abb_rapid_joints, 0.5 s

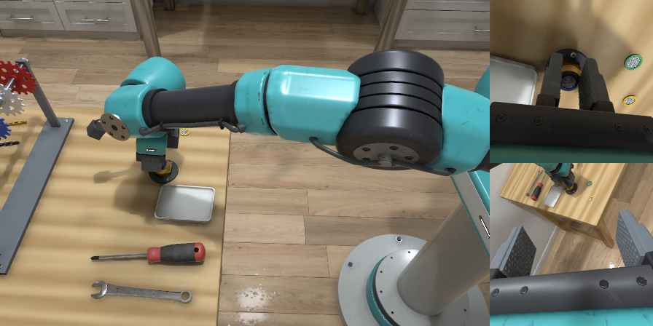R joints 17 5 114 69 37 85, 524 -327 1128, 73 54 -42, 47 -84 -27, 94. L joints -13 73 46 153 -57 27, 810 -40 842, 20 1 -98, 3 -100 0, 22. Camera 643 451 1437, -3 -62 -78, -100 4 1
T_ROB_R: MoveAbsJ [16.8,4.7,114.4,68.9,36.8,84.6], vmax, fine, tool0;
T_ROB_R: g_MoveTo 94.0;
T_ROB_L: MoveAbsJ [-13.3,72.6,46.2,152.9,-57.0,27.0], vmax, fine, tool0;
T_ROB_L: g_MoveTo 22.0;

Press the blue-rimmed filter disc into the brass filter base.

T_ROB_L: MoveAbsJ [-13.2,73.0,45.7,152.7,-57.1,26.9], vmax, fine, tool0;
T_ROB_L: g_MoveTo 37.4;
